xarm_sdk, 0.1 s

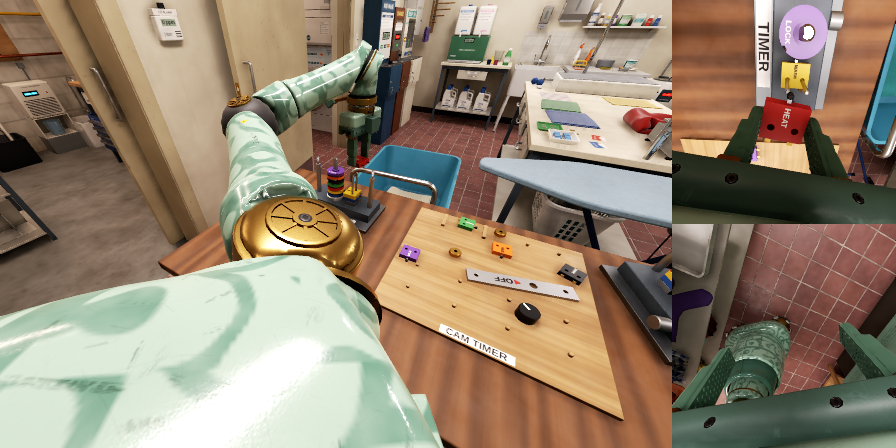R 444 -281 175, 0 0 -100, 0 -100 0, 110. L 230 708 197, 0 -1 -100, 74 67 0, 43. Base. Head 83 38. Camera 95 86 477, 9 78 -62, 99 -12 0
right.set_servo_cartesian([444.0, -281.0, 174.8, -180.0, 0.0, 0.0])
right.set_gripper_position(850)
left.set_servo_cartesian([229.8, 707.7, 197.2, -179.7, 0.5, 132.3])
left.set_gripper_position(336)
base.move(0.0, 0.0, 0.0)
head.move(83.2, 38.4)

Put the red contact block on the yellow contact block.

right.set_servo_cartesian([444.4, -281.0, 174.7, -180.0, 0.0, 0.0])
left.set_servo_cartesian([223.1, 731.8, 174.7, -179.8, -0.2, 141.8])
left.set_gripper_position(287)
base.move(-0.1, 0.0, 0.0)
head.move(83.1, 38.4)
